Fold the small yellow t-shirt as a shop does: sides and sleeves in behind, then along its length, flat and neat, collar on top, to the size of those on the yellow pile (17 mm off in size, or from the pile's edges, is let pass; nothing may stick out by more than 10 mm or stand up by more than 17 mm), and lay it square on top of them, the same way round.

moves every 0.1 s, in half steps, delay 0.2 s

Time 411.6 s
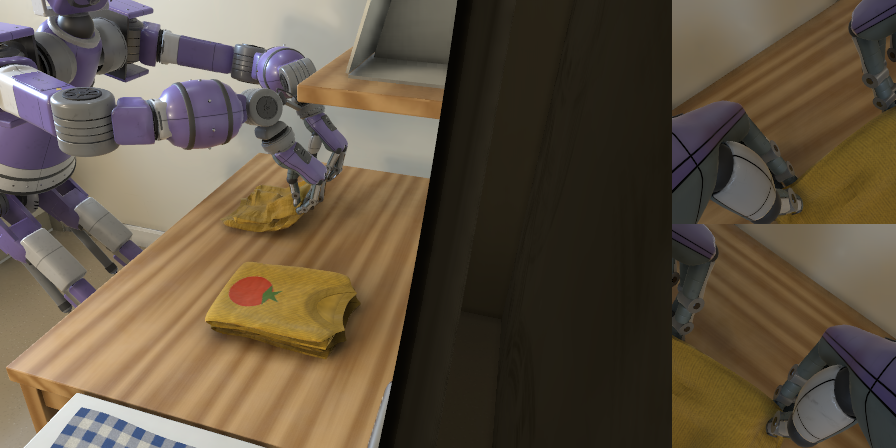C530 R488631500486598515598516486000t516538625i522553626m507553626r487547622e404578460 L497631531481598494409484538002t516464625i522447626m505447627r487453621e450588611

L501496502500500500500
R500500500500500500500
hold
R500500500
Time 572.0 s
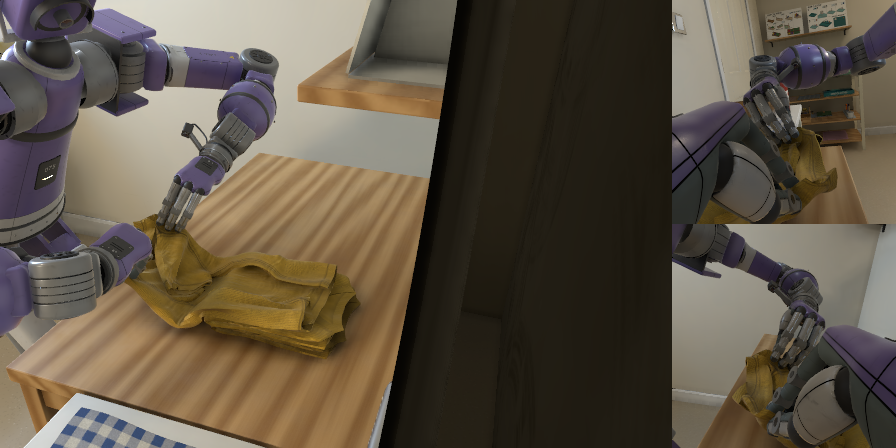C530 R420626430474578556545458579000t515538625i522550626m506550626r488546622e352599375 L429626467452578460493542590000t515463625i521448626m503450627r487453621e457587581

hold
hold
hold
R502498499499502504500 L502498499503500503500
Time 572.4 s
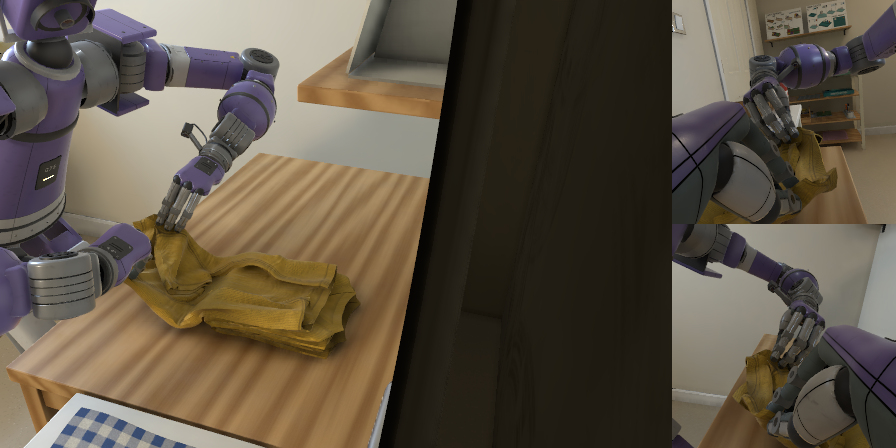C530 R420626430474578556545458579000t515538625i522550626m506550626r488546622e352599375 L428626467452578460493542590000t515463625i521448626m503450627r487453621e457587580

R504496499501504508500 L506496498504498507500
R507492496500506513500 L509492495507496510500
R513490494497508518500 L511490494511494515500
R517488493497510522500 L515488495512490519500
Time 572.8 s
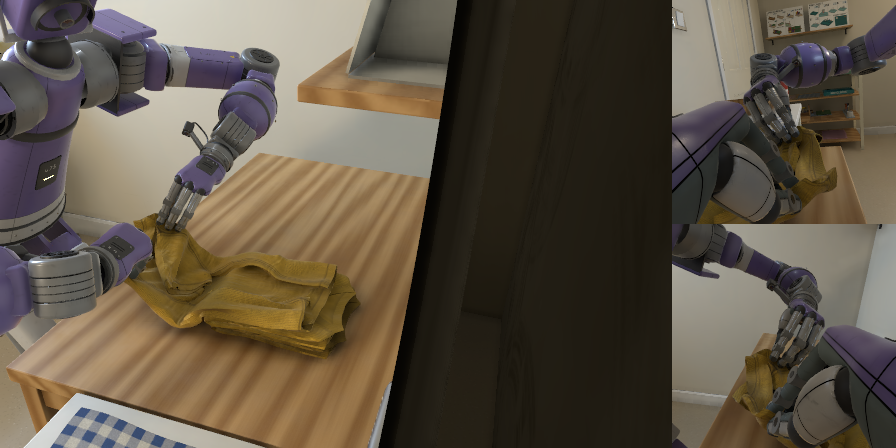C530 R420625430471577557548460578000t515538625i522550626m506550626r488546622e353599375 L429625467450577461490540591000t515463625i521448626m503450627r487453621e458587580

R517486493496512527500 L519486494513486521500
R518484492497516528500 L519484494516484522500
R520484491497520528500 L521484493516480524500
R520486491496522527500 L521486493516478524500
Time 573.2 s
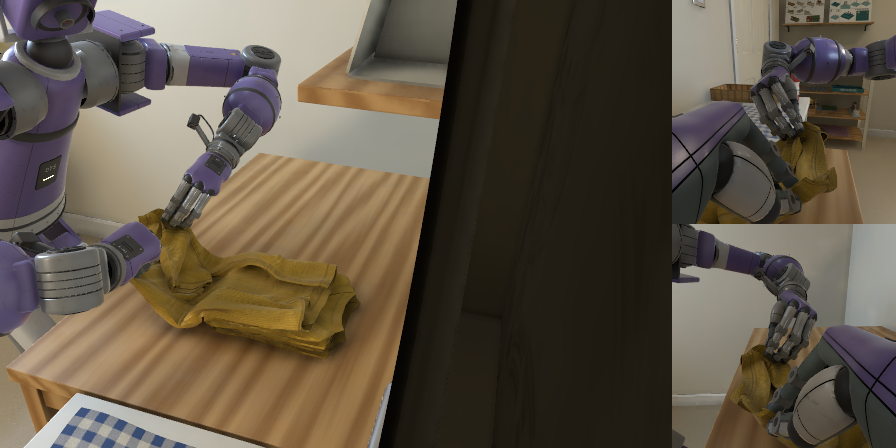C530 R424622428463573558561472574000t515538624i522550626m506550626r488546622e357599375 L432622465441573464478528593000t515463625i521448626m503450627r487453621e459583578

R520486491496524527500 L521486493516476522500e505466496
R520486489499524523500 L522488495512476519500e503464497
R520490489500524521500 L522490495510476518500e502466499
R520492491500524519500 L522492495507476517500e501466497
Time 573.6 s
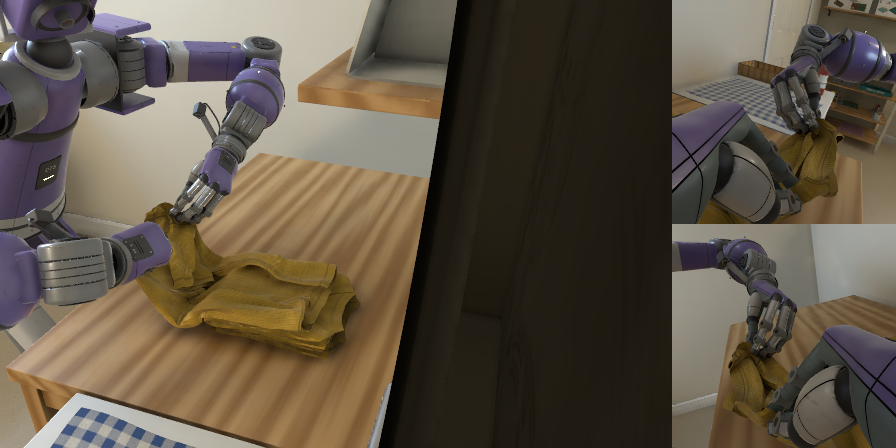C530 R428619427459566562576488563000t515538624i522550626m506550626r488547622e358596374 L437619464435566462459512590000t515463625i521448626m503450627r487453621e460577578

R520494491501524516500 L522494495507476515500
R520494491500524515500 L522494495507476515500
R522494489500526515500 L522494495507474515500e499478496
R522494491500526513500 L524494496506474513500e496498508
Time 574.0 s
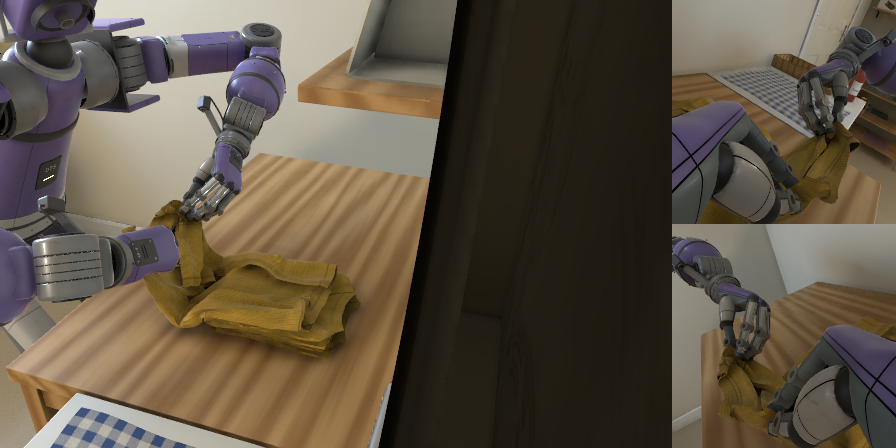C530 R433617425462560570587499548000t515538624i522550626m506550626r488547622e357595374 L441617463435561454442501582000t515463625i521448626m503450627r487453621e460569577

R524494490500528513500 L524494496506472513500
R524496490500528513500 L524496496506472511500
R524496490500528513500 L528494495506470511500
R524496490499528511500 L528496495506470511500
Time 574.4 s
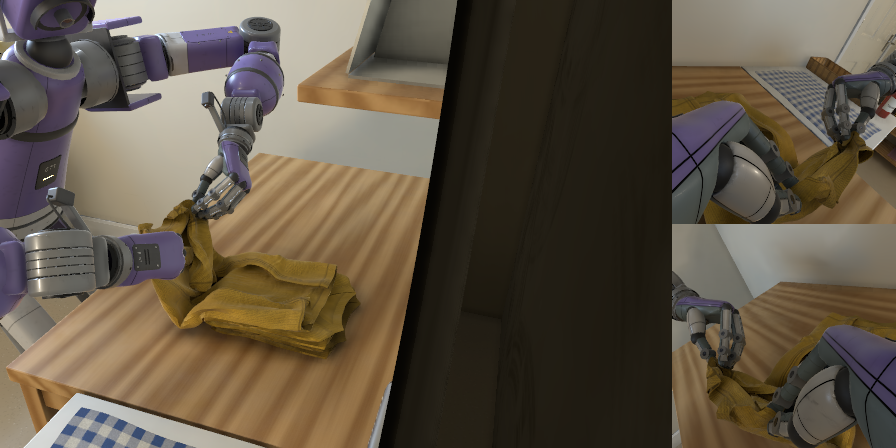C530 R438615423471557577595508530000t515538624i522550626m506550626r488547622e356593373 L446616461440557444428491569000t515463625i521448626m503450627r487453621e460572579

R525496492501530510500 L527496493504470511500
R525498492501530510500 L525498494504470511500
R524498490501530510500 L525500494504470511500
R524500490501528510500 L525500494503472510500
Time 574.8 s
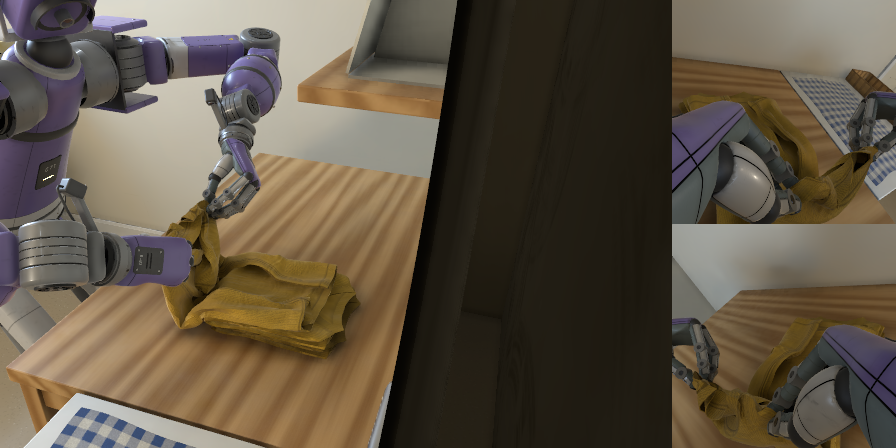C530 R444615421483554582598517509000t515538624i522550626m506550626r488547622e354591373 L453615460449554433416483551000t515463625i521448626m503450627r487453621e459577579

R525502492502528512500 L527500493503470510500
R525502494504530511500 L527500493502470512500e508504487
R527500493504530511500e501488497 L528502495502470512500
R527502493504528511500 L526502496502472512500
